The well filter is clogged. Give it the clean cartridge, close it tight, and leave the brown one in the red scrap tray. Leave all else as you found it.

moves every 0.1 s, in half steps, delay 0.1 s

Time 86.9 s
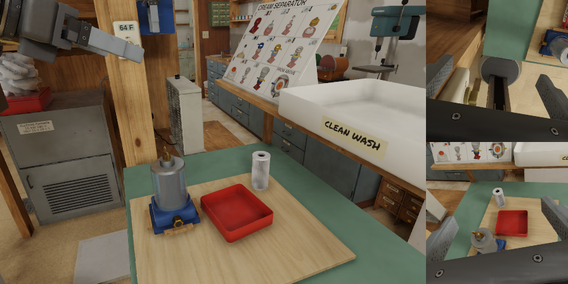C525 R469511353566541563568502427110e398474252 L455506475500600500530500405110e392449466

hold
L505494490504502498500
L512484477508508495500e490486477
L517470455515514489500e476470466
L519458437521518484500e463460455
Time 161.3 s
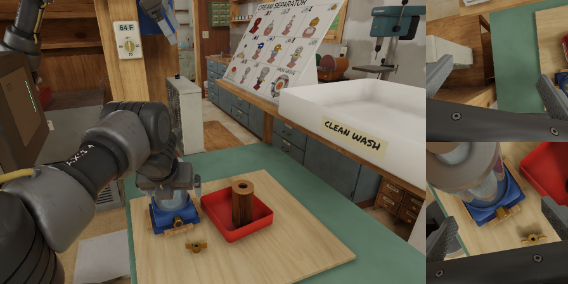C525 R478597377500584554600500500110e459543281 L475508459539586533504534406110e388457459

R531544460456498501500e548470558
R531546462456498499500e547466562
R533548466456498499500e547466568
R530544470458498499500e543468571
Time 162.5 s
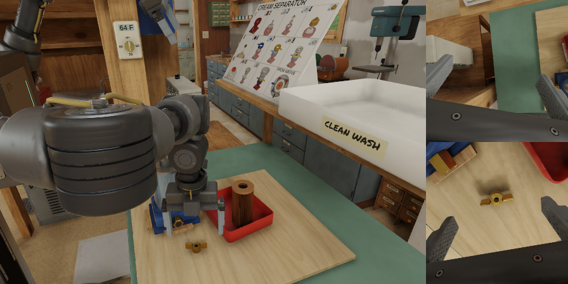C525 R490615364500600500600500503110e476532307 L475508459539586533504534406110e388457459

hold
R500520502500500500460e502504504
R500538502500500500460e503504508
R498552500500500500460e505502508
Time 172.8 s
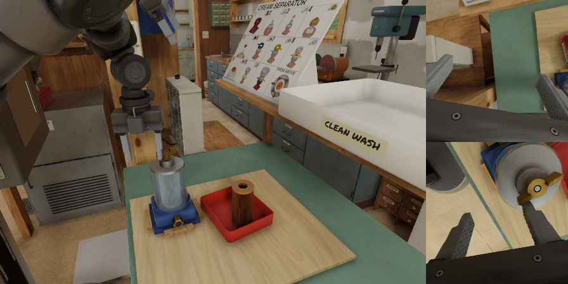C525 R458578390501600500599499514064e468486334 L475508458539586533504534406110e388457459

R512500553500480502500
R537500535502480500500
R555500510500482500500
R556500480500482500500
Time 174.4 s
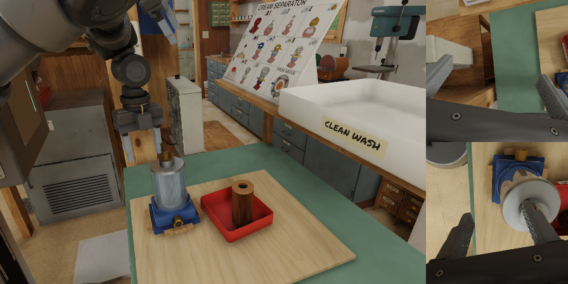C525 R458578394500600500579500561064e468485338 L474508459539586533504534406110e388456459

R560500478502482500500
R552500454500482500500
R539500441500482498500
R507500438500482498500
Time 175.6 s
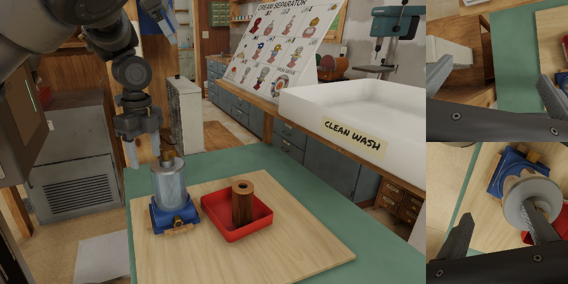C525 R460579389501600500550500587064e468485332 L474508459539586533504534406110e388456459

R557500510
R546504495
R529508494
R515506509
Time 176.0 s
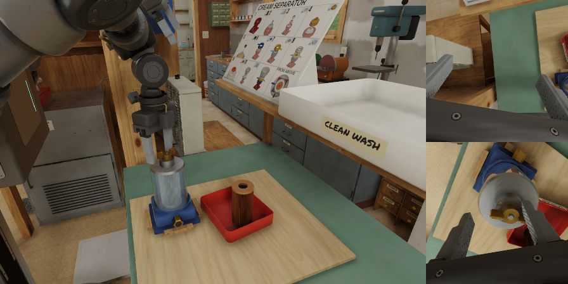C525 R468579393499600500545500589064e469487335 L474508459539586533504534406110e388456459

R510502523
R506500523
hold
hold
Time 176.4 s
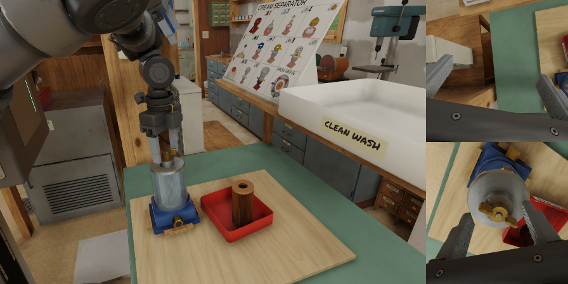C525 R471580396500600500545500589064e470488338 L475508459539586533504534406110e388456459

hold
hold
hold
R500500502500500500468
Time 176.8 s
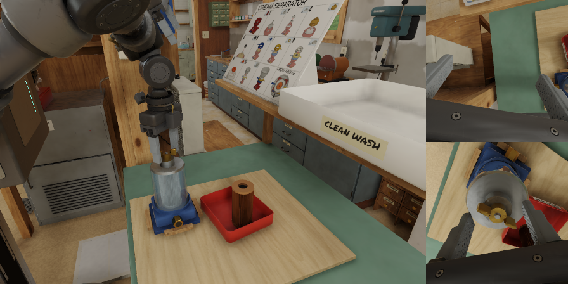C525 R471580396500600500545500589064e470488338 L475508459539586533504534406110e388456459

hold
hold
hold
hold
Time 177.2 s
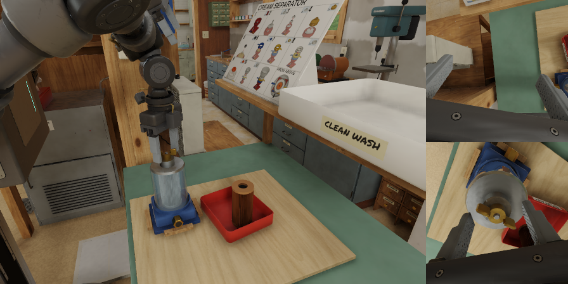C525 R471580396500600500545500589064e470488338 L475508459539586533504534406110e388456459

hold
hold
hold
hold
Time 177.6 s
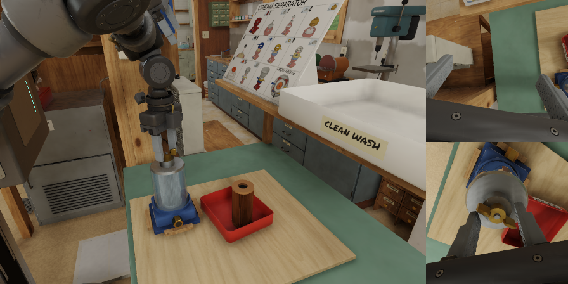C525 R471580396500600500545500589039e470488338 L475508459539586533504534406110e388456459

hold
R500500500500508500500
R500500500500524500500
R500500500500544500500
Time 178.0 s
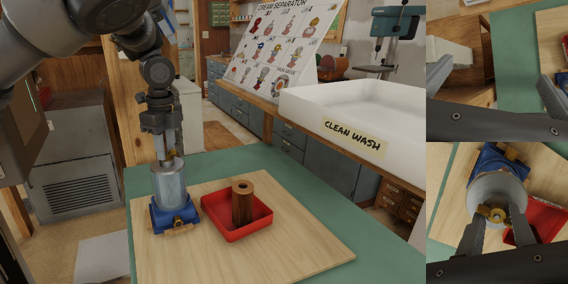C525 R471580396500600500548500587032e470488338 L474508459539586533504534406110e388456459

R500500500500566498500e498498498
R500498500500576498500
R500498500500574500500
R500498500500568500500
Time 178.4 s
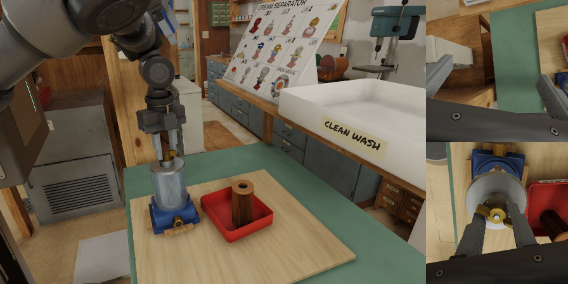C525 R471580396500600500581500558032e470488338 L475509459539586533504534406110e388457459

R500500500500560500500
R500500500500554500500
R500500500500550500500
R500500500500544500500
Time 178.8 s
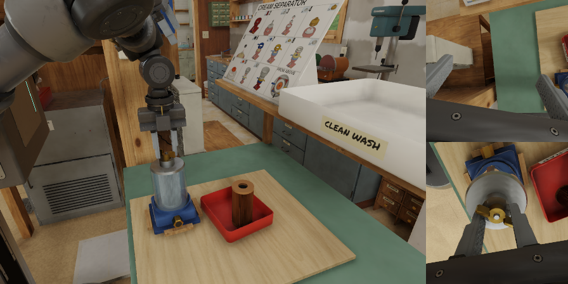C525 R471580396500600500597500523033e471490338 L475508459539586533504534406110e388457459

R500500500500538500500e498496500
R500500500500528500500
hold
hold
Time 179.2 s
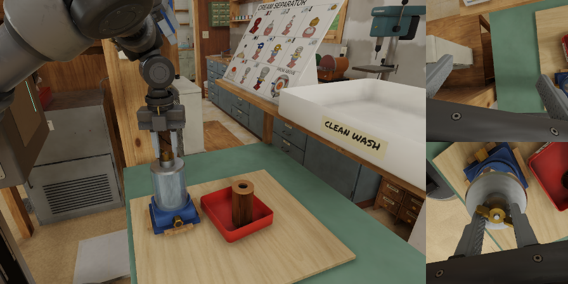C525 R471580396500600500600500504034e471490338 L474508459539586533504534406110e388457459

hold
R500498500500492500538
R500494500500480500500
R498478500502482500500
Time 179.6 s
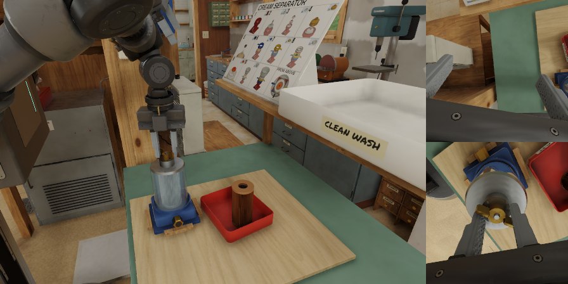C525 R471580396500600500600500509034e471490338 L475508459539586533504534406110e388457459

R494458500506492500500
R488442497516498501500
R482434497528500504500
R478436494534502505500
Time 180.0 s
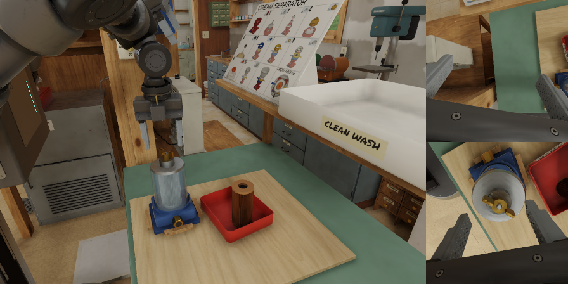C525 R469571396499600507599500515072e468487333 L475509459539586532504534406110e388457459

R476442494538502505500
R476448494536500505500
R478454496534500505500
R484462499526500504500
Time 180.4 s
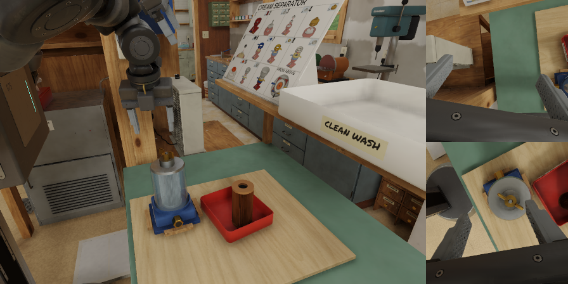C525 R465559395496595531599499514072e465489313 L475508459539586533504534406110e388457459

R488474499518500503500e483512455
R494486502510498503500
hold
hold
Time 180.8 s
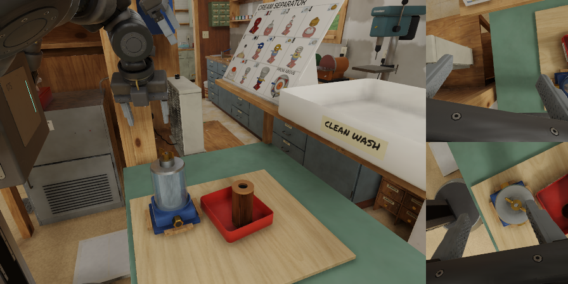C525 R463555395494591542599500515072e461492303 L474508459539586533504534406110e388457459

hold
hold
hold
hold
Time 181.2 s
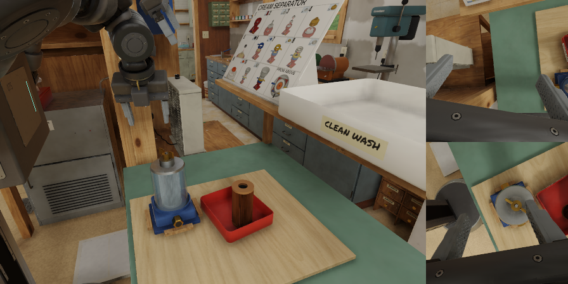C525 R463555395494591542599500515072e462492302 L475508459539586533504534406110e388457459

hold
hold
hold
hold
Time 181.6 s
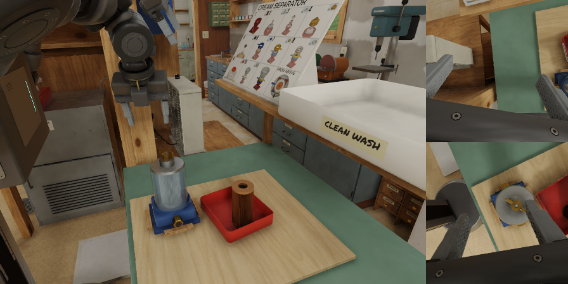C525 R463555395494591542599500515072e462492302 L475508459539586533504534406110e388457459

hold
hold
hold
hold
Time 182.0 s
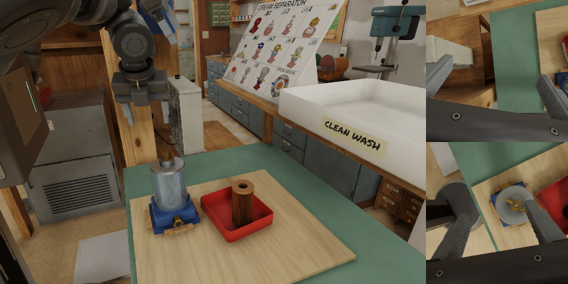C525 R463555395494591542599500515072e462492302 L475508459539586533504534406110e388457459

done
